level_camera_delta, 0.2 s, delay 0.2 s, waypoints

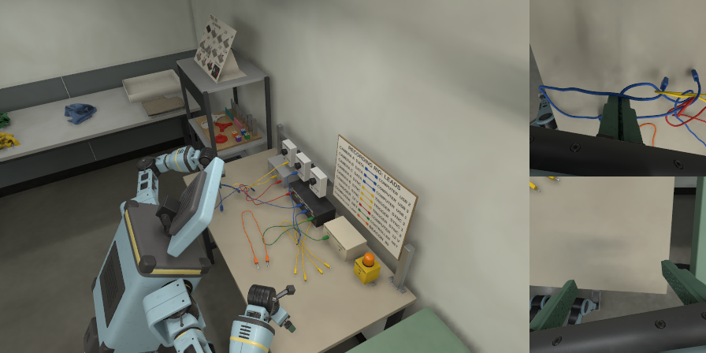R 3 1162 663, 26 94 22, 65 0 -76, 110. L -292 1198 1423, 15 98 10, 98 -16 14, 2. Base. Camera 1310, -3 63 78, 100 4 0

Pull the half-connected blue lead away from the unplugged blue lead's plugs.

R500500500 L497497506503518500498 B500500500
